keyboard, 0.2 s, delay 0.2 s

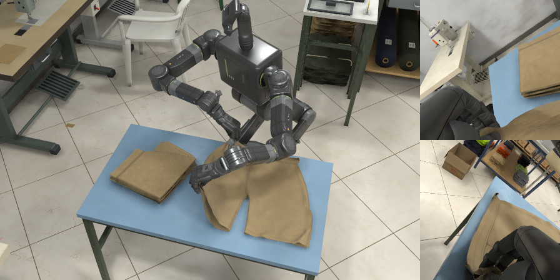R 88 1476 1541, 2 100 -1, 95 -2 -32, 0, tips 13 47 121, 23 56 125, 2 58 125, -13 52 121, -28 53 110. L -46 1358 1151, -13 99 1, 99 13 -10, 0, tips 18 -45 122, 22 -58 126, 5 -54 124, -12 -49 122, -28 -51 109. Base. Camera 1565, -1 70 72, 100 1 0

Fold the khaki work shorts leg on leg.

R> d2 r4 L> d9 r10 s3
